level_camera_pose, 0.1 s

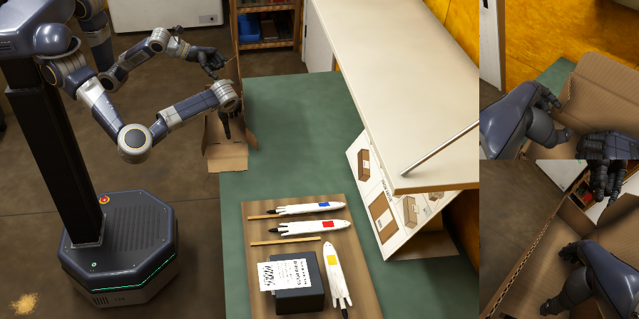R -90 1014 1306, 8 100 2, -3 -2 100, 92, tips 15 -7 124, 21 100 125, 4 100 125, -12 101 121, -28 99 105. L -109 898 1453, 56 57 -60, -73 0 -68, 25, tips 15 -19 124, 15 -74 125, 6 -43 74, -10 -40 66, -21 -39 60. Base. Camera 1870, -3 67 74, 100 5 0
R477754577508600502497498600092t500500500i500500500m500500500r500500500l500500500 L473725613556557440427500432025t500500500i500500500m500500500r500500500l500500500 B500500500

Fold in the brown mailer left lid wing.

R477758576506600501498499600077t503511502i500499500m500503501l500501500 L475725609556558440427500432023t500499500i501504500r500500499
